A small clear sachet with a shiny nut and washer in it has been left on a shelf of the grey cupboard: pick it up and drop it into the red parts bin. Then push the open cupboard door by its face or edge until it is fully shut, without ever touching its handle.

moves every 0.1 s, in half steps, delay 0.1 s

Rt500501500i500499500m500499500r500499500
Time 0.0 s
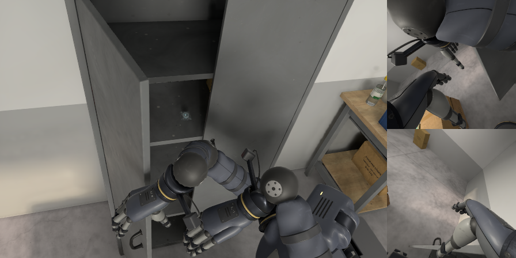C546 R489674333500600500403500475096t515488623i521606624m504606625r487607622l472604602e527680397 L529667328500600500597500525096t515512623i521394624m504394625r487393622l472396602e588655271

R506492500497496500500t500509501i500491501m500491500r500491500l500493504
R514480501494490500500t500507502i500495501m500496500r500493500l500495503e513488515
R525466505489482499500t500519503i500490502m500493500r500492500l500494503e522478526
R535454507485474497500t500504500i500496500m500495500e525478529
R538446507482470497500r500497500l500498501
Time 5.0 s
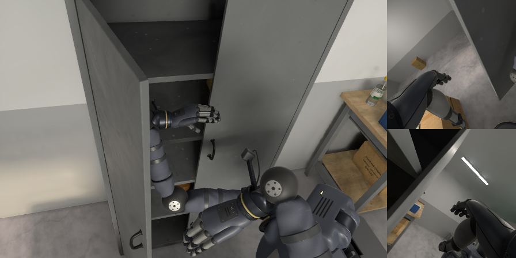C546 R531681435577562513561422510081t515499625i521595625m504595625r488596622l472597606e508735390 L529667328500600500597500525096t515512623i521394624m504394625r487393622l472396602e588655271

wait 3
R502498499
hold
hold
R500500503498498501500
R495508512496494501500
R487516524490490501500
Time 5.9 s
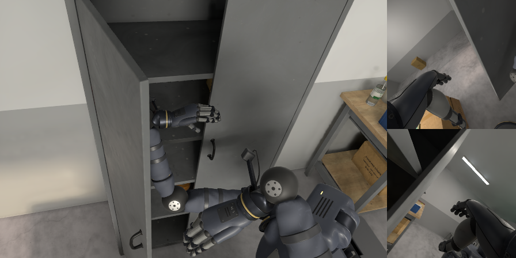C546 R531682437577563513562422512081t515499625i521595625m504595625r488596622l472597606e508735389 L529667328500600500597500525096t515512623i521394624m504394625r487393622l472396602e588655271

R478524539486484502500
R476530552481478506500
R473536557480476507500
R471538559480474507500
R471538562480474507500
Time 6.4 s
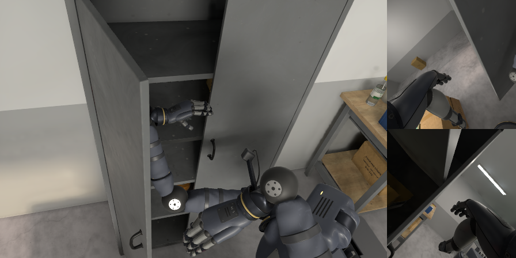C546 R524691451571568517560429537081t515499625i521595625m504595625r488596622l472597606e508732389 L529667328500600500597500525096t515512623i521394624m504394625r487393622l472396602e588655271

R472540563478474508500
R474542565478474508500
R475546563479474510500
R478548564481474511500e500494513
R479552565482476513500
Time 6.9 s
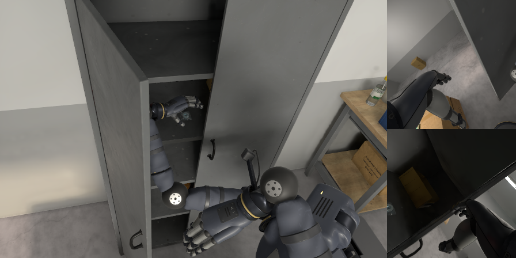C546 R516703468561577518553444564081t515499625i521595625m504595625r488596622l472597606e508729391 L529667328500600500597500525096t515512623i521394624m504394625r487393622l472396602e588656271

R483556567482476516500
R489560567482476516500
R495564568482476516500
R496562566482476518500
R501556562483478520500
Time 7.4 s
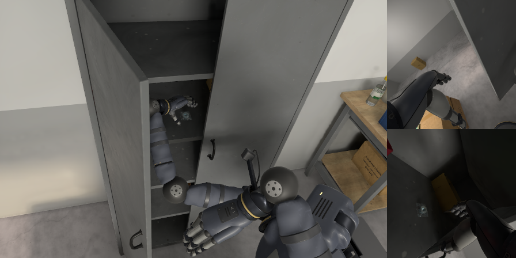C546 R512721487545588514543465583081t515499625i521595625m504595625r488596622l472597606e509726395 L529667328500600500597500525096t515512623i521394624m504394625r487393622l472396602e588656271

R506548556483482517500
R508536543488486513500
R508522530492490512500
R505510515495494507500
hold
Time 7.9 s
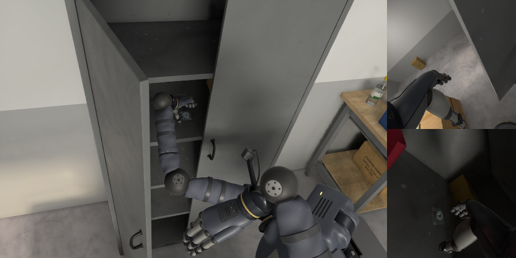C546 R513730497533594508536479591081t515499625i521595625m504595625r488596622l472597606e510722400 L529667328500600500597500525096t515512623i521394624m504394625r487393622l472396602e588656271

hold
hold
R503504513495496507500
R509510529488492513500
R512514539482488518500e512462539
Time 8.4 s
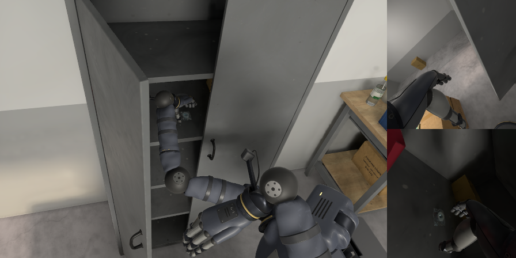C546 R513731500528596505534485593081t515499625i521595625m504595625r488596622l472597606e510719403 L529667328500600500597500525096t515512623i521394624m504394625r487393622l472396602e588656271

R512518542480486520500e515462545
R510528536485490516500
R506540526492494509500
R503536516
R502526509
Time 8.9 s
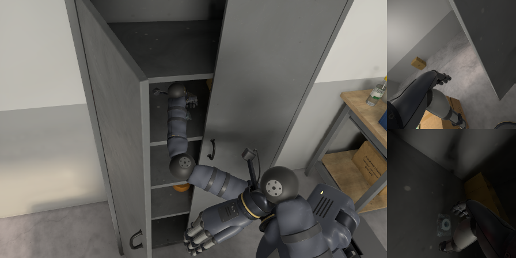C546 R515739508517598496527499596081t515499625i521595625m504595625r488596622l472597606e513715411 L529667328500600500597500525096t515512623i521394624m504394625r487393622l472396602e588655271

R501514502500500500500
hold
hold
hold
R500500500t500504500i500495500m500496500r500496500l501497501
R500502500t500511500i500487500m500488500r500488500l501489503
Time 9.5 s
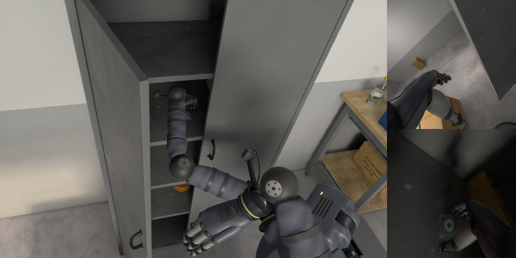C546 R515741508517598496527500596079t515500625i521594625m504594625r488595622l472596607e513716411 L529667328500600500597500525096t515512623i521394624m504394625r487393622l472396602e588655271

R500504500t500511500i500487500m500488500r500488500l500491502
R500504500t500511500i500488500m500488500r500488500l500489501
Rt500510500i500488500m500488500r500488500l500487500
Rt500510500i500488500m500488500r500488500l500487500
Rt500509500i500488500m500488500r500488500l500488500
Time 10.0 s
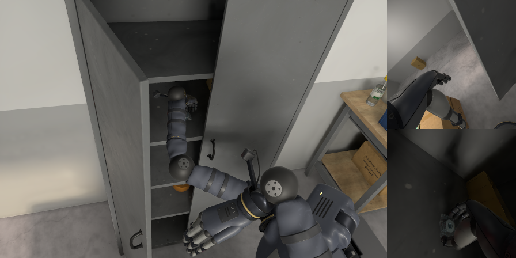C546 R515742508517598496527499596043t515516625i521573625m504574626r488575622l473575609e512716411 L529667328500600500597500525096t515512623i521394624m504394625r487393622l472396602e588655271

Rt500510500i500488500m500487500r500488500l500488500
Rt500504500i500494500m500494500r500495500l500495500
Rt500505499i500493499m500494499r500494500l500495500
Rt500506499i500493499m500493499r500494500l500495500
Ri500494500
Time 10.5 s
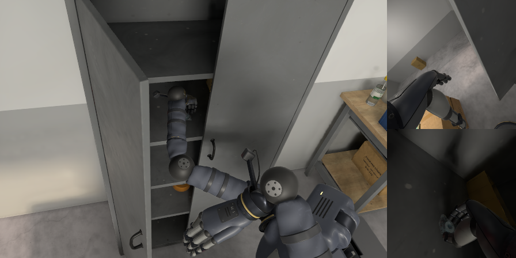C546 R515742508517598496527499596024t515523624i521562625m504562626r488562622l472564609e512716411 L529667328500600500597500525096t515512623i521394624m504394625r487393622l472396602e588655271

Rt500506500i500495500m500494500r500494500l500495500
Rt500506500i500494500m500494500r500494500l500495500
Rt500506500i500493500m500494500r500494500l500495500
Rt500507499i500493499m500493499r500494500l500495500
Rt500508500i500492499m500493499r500494500l500495500
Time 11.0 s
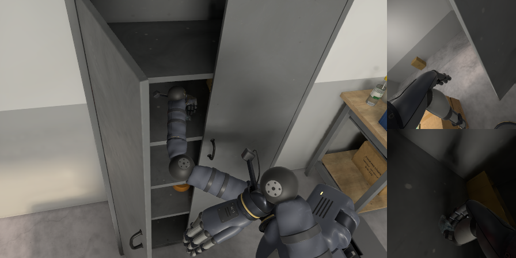C546 R515741508517598496527499596012t515528625i521555626m504555626r487553622l472556609e513716411 L529667328500600500597500525096t515512623i521394624m504394625r487393622l472396602e588655271

Rt500508499i500492498m500493499r500494500l501495500
Rt500508499i500493498m500493499l501495500
Rt500508498m500496498
Rt501515496i499494498m501495497
Rt501520495i499492497m501494497
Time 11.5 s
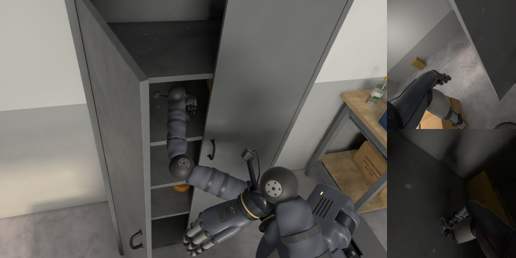C546 R515741508517598496527500596004t515530625i521548625m504550626r487547622l473549609e513716411 L529667328500600500597500525096t515512623i521394624m504394625r487393622l472396602e588655271

R500498500
R502482499t502518495
R502460499t502519494i498492497
R503448500m501493497
R503450500
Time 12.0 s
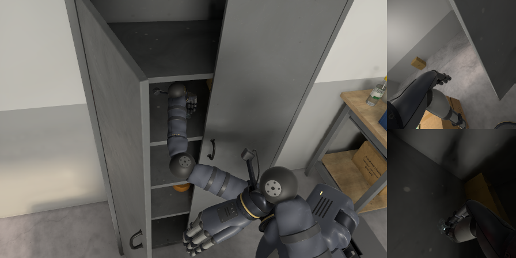C546 R515735508517598496527500596002t515532625i521548625m504550627r487547622l473549609e514712412 L529667328500600500597500525096t515512623i521394624m504394625r487393622l472396602e588655271

R502466499
hold
hold
hold
hold
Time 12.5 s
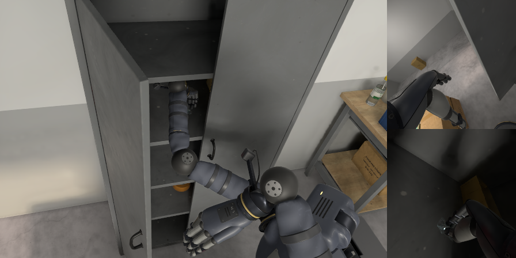C546 R515730508517598496527500596002t515532625i521549625m504550627r487547622l473549609e515710412 L529667328500600500597500525096t515512623i521394624m504394625r487393622l472396602e588655271

hold
R483498511507496502500
R461498525515494503500
R443498538523492502500
R434496546528490502500
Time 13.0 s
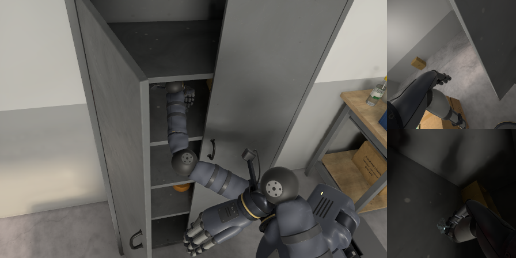C546 R508730514516599506523490597002t515533625i521549625m504550627r487547622l473549609e514712414 L529667328500600500597500525096t515512623i521394624m504394625r487393622l472396602e588655271

R433490544531488502500
R436482536534486503500
R442472531535486504500
R445464525534486505500
R454456521534488505500
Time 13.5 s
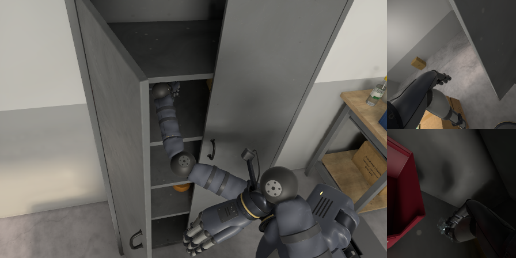C546 R491724525510592538512461591001t515533625i521549625m504550627r487547622l473549609e514718416 L529667328500600500597500525096t515512623i521394624m504394625r487393622l472396602e588655271

R464448513534488503500
R470440505534488503500
R472436498534488503500
R461436494531484505500
R444442493526480506500
